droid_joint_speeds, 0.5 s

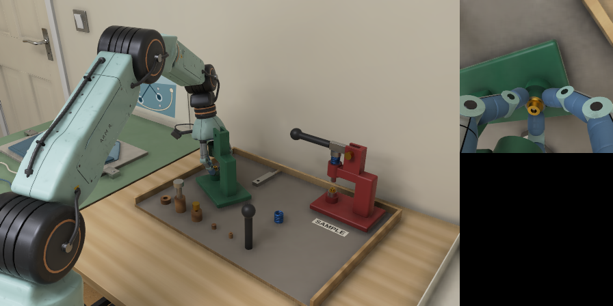R joints -16 43 68 -14 68 11, 556 121 61, -8 -21 -98, 97 19 -12, 16, tips 0 -17 146, 13 8 146, -14 8 146. Torso joints 207. Base. Camera -285 -564 653, 71 54 -45, 59 -81 -3

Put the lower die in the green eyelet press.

[0.00, 0.00, 0.00, 0.00, 0.00, 0.00, 0.83, 0.000, -0.033, 0.012, 0.040, 0.023, 0.018, -0.038, 0.021, 0.018, 0.000, 0.000, 0.000, 0.000]
